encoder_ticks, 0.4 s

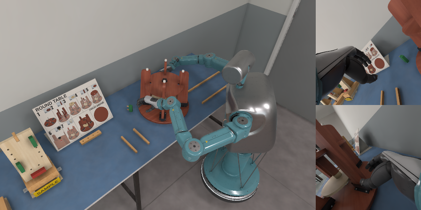R joints 88 53 -86 49 -12 65 157, 646 -300 89, -22 92 -34, 97 23 -1, 37, tips 15 21 124, 21 73 125, 4 75 125. L joints 103 46 -75 111 35 -64 57, 681 158 220, 50 -4 -86, -84 23 -50, 40, tips 15 -19 124, 21 -74 126, 4 -74 125. Torso joints 134. Base. Camera 390 1117 1216, 15 -70 -70, -97 -22 2
3049,2646,1073,2609,1913,2789,3834,37,15,21,124,21,73,125,4,75,125,3225,2570,1192,3314,2444,1320,2702,40,15,-19,124,21,-74,126,4,-74,125,134,0,0,2048

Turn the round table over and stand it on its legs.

3049,2646,1072,2612,1911,2785,3835,40,15,19,124,21,75,125,4,74,125,3127,2684,1170,3339,2332,1699,2548,40,15,-19,124,21,-74,126,4,-74,125,134,0,0,2048
